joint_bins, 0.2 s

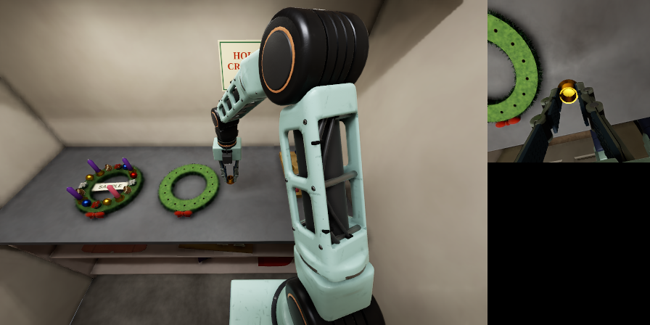R joints -15 30 10 105 -7 46 28, 471 188 159, 0 0 -100, 1 -100 0, 26. Torso joints 389. Base. Camera 1 134 726, 70 0 -72, -1 -100 0

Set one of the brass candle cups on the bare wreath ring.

109 133 129 122 126 129 149 32 128 128 128 128
